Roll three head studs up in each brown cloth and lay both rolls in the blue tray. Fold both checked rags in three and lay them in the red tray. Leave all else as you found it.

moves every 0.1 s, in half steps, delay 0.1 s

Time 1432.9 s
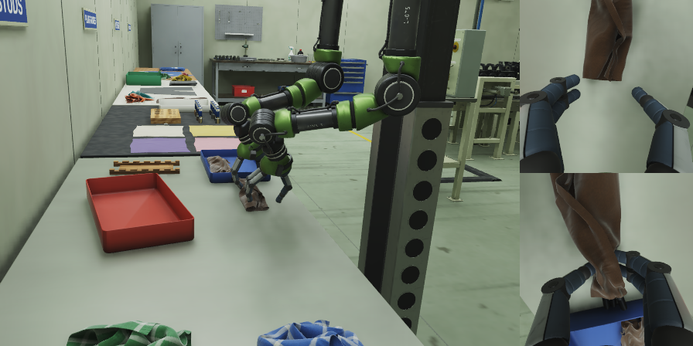C517 R490617603489599492403487481016t500484644i512516645m488517646e552531639 L505613563476594525595517528074t500546646i512455647m488455647e583531531

R506500468500506500500 L501492471496502501500
R507500466 L499492470493502502500
R505500466500506500500 L500492468
R507500466500506500500 L499492470493500502500
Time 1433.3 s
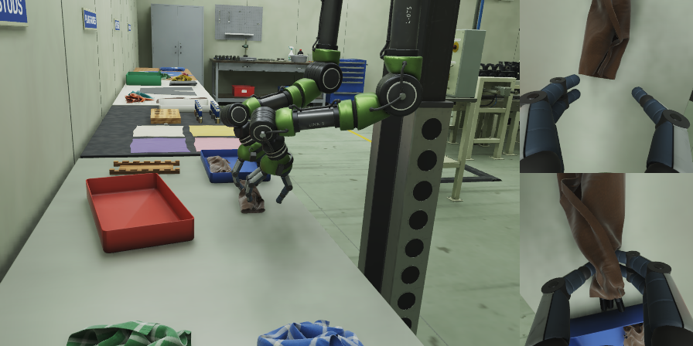C517 R491617598489599493402488484015t500484643i512516645m488517646e551531638 L505611558475594523595518526074t500546646i512455647m488455647e584531531

R506500468500506500500t500502500 L500494468
R508500469 L500496468494502500500
R508498469500504500500 L502496469496502501500
R506498470500506500500t500503499i500499500m500496499 L502498469496502501500
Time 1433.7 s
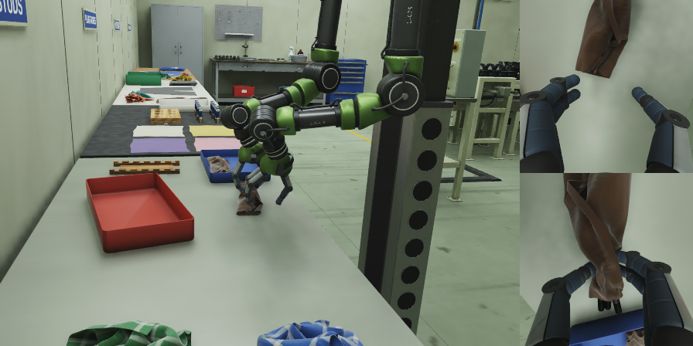C517 R492617593489599494402488487015t500484644i512516645m488517646e549531637 L505610553475595520595520525074t500546646i512455647m488455647e585531531

R506498468 L504498470496502501500
R506498470498506499500 L504498470
R508500471 L504498470
R508500471498504499500t500502500 L504498470496502499500
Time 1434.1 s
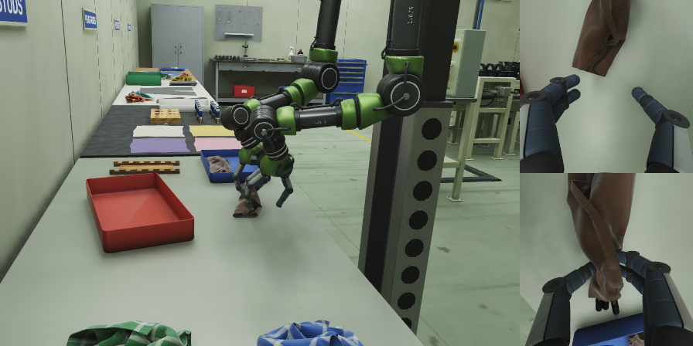C517 R492617588489599494401488490014t500485644i512515645m488516646e548531636 L505610548475595518595521524074t500546646i512455647m488455647e585531532

R508500471500506500500 L504500470
R508498469i500499500m500496499 L502500469
R508498469499506502500t500503499 L504500470497502501500
R508498469m500496499 L504498470497502501500
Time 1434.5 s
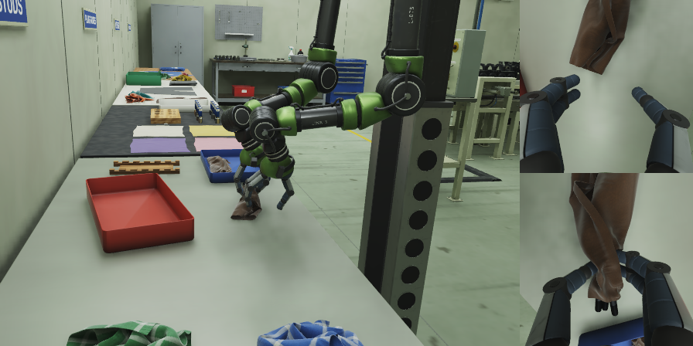C517 R493617583489599494401488492014t500485644i512515645m488516646e547531634 L505610543475595517595520523074t500546646i512455647m488455647e585531532

R508500471500504500500 L504498470496502501500
R506500475500504500500i500498500 L504498474
R506500481500504500500 L502500480
Rm500495499 L502500486
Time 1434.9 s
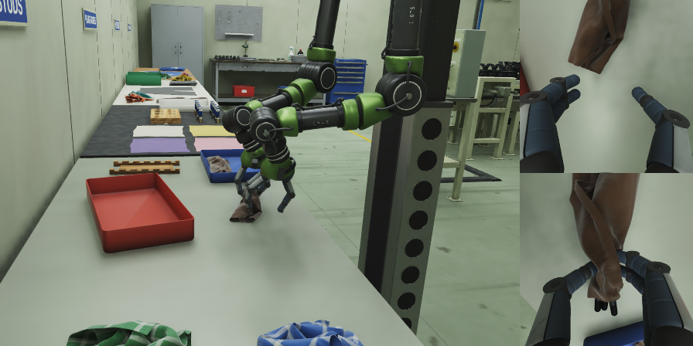C517 R494617579488599495401488494014t500485644i512515645m488516646e546531633 L505610539475596516595521522074t500546646i512455647m488455647e585531532

hold
Rt500503499
R501498498
hold
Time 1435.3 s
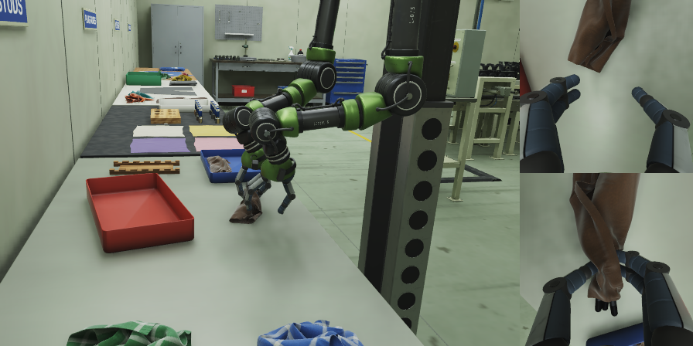C517 R494617578488599495401488496014t500485644i512515646m488516646e545531633 L505610537475596516595521521074t500546646i512455647m488455647e585531533

hold
hold
hold
hold
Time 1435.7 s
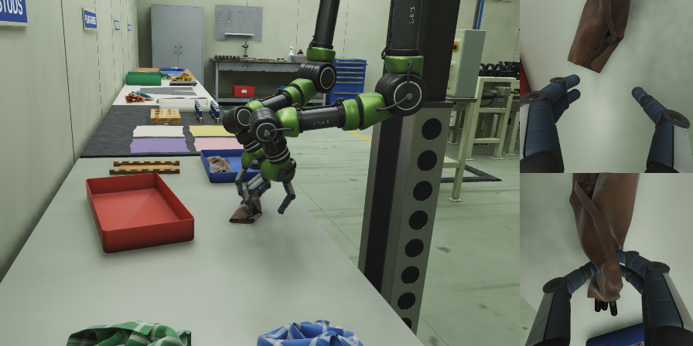C517 R494617578488599495401488496014t500485644i512515646m488516646e545531633 L505610537475596516595521521074t500546646i512455647m488455647e585531533

hold
Rm500496499
R502500501t500503500
hold
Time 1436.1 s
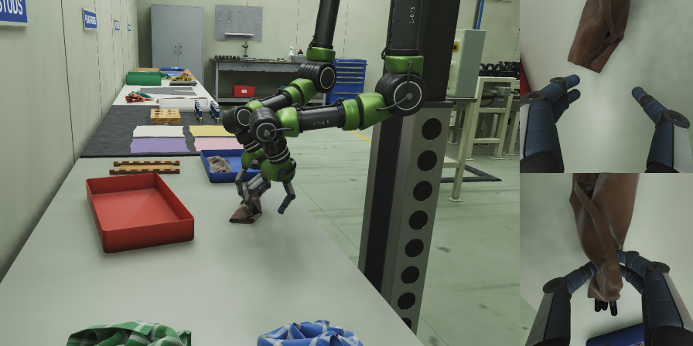C517 R494617578488599495401488496014t500485644i512515646m488516647e545531633 L505610537475596516595521521074t500546646i512455647m488455647e585531533

hold
Rt500502499i500499500
Rm500497499
Rt500501500i500500501
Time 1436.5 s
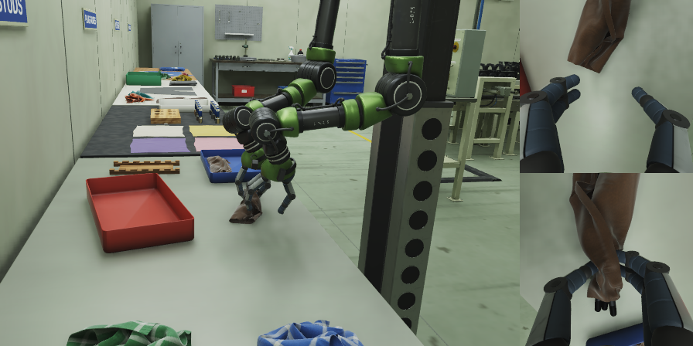C517 R494617578488599495401488496014t500484645i512515646m488516647e545531633 L505610537475596516595521521074t500546646i512455647m488455647e585531533

Rm500498499
Rt500500501
Rm500498500
hold
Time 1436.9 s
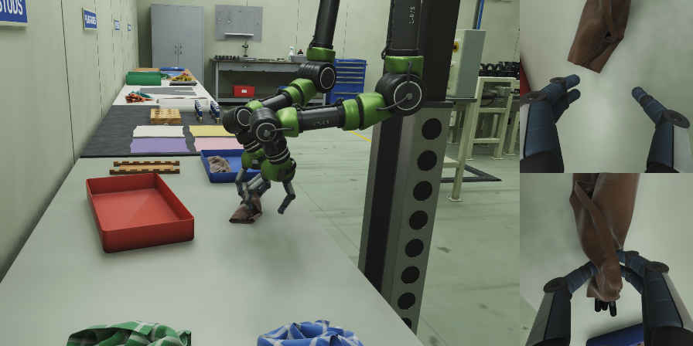C517 R494617578488599495401488496015t500484645i512516647m488516646e545531633 L505610537475596516595521521074t500546646i512455647m488455647e585531533

hold
hold
hold
hold
hold
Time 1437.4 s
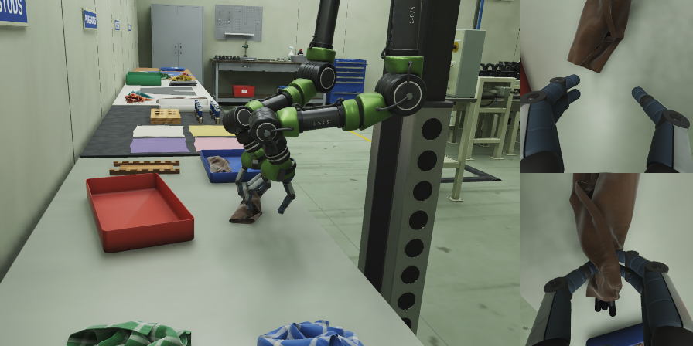C517 R494617578488599495401488496015t500483646i512516647m488515647e545531633 L505610537475596516595521521074t500546646i512455647m488455647e585531533

hold
hold
hold
hold
hold
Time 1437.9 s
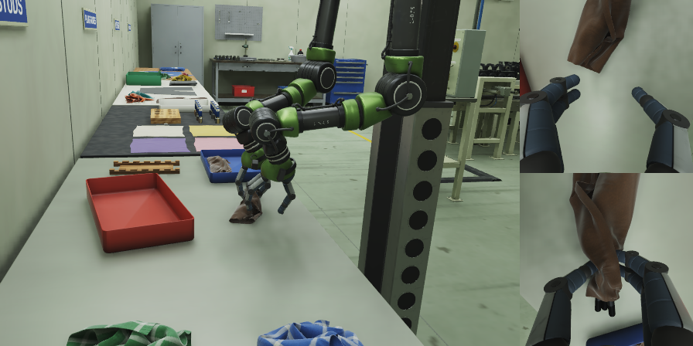C517 R494617578488599495401488496015t500483646i512516647m488515647e545531633 L505610537475596516595521521074t500546646i512455647m488455647e585531533

hold
hold
hold
hold
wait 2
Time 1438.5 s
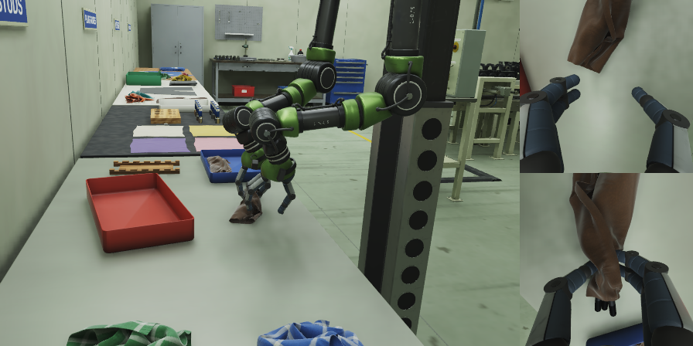C517 R494617578488599495401488496015t500483646i512516647m488516647e545531633 L505610537475596516595521521074t500546646i512455647m488455647e585531533

hold
hold
hold
hold
